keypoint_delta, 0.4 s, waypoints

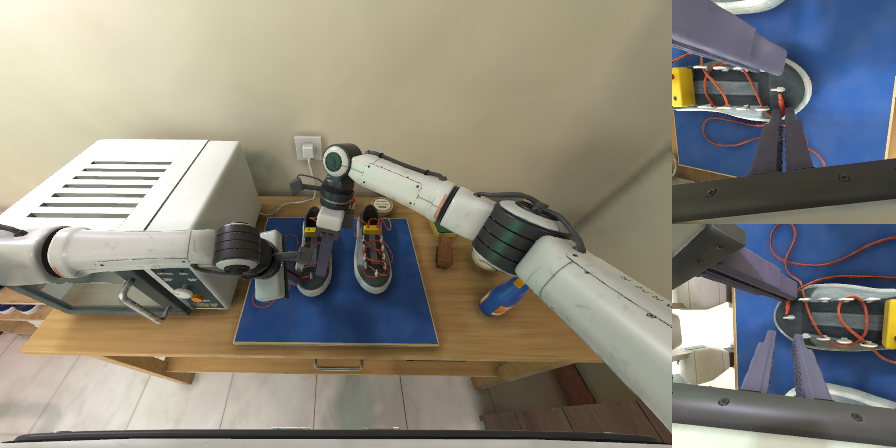R -32 495 297, -18 92 -36, 13 38 92, 22. L -100 530 284, 18 94 30, 15 28 -95, 5. Base. Head 0 49. Camera 608, 0 75 66, 100 0 0

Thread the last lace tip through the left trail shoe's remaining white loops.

R497505500501504508498497492 L508499501498499506499502497 B500500500 E500500
